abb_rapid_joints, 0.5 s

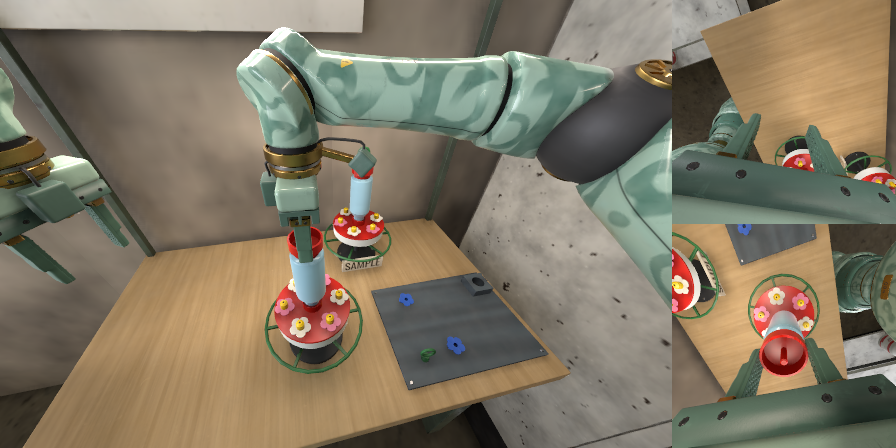R joints 119 3 -90 86 -106 113 -53, 424 49 302, 0 0 -100, -99 -14 0, 55. L joints 129 72 -95 119 -120 134 -109, 378 340 316, 1 0 -100, 95 -32 1, 60. Torso joints 320. Base. Head 0 38. Camera 159 0 541, 79 0 -61, 0 -100 0
T_ROB_R: MoveAbsJ [119.5,3.4,-90.4,85.5,-105.8,113.5,-52.6], vmax, fine, tool0;
T_ROB_R: g_MoveTo 54.6;
T_ROB_L: MoveAbsJ [128.7,71.9,-95.3,118.6,-119.9,134.3,-109.1], vmax, fine, tool0;
T_ROB_L: g_MoveTo 59.6;
Set_torso [320.2];
Set_base [0.0,0.0,0.0];
Set_head [0.0,37.9];

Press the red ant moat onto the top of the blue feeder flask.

T_ROB_R: MoveAbsJ [119.9,3.5,-90.2,86.0,-105.9,113.5,-52.2], vmax, fine, tool0;
T_ROB_R: g_MoveTo 53.6;
T_ROB_L: MoveAbsJ [128.8,71.9,-95.2,118.7,-119.9,134.4,-109.1], vmax, fine, tool0;
Set_head [-0.2,37.9];
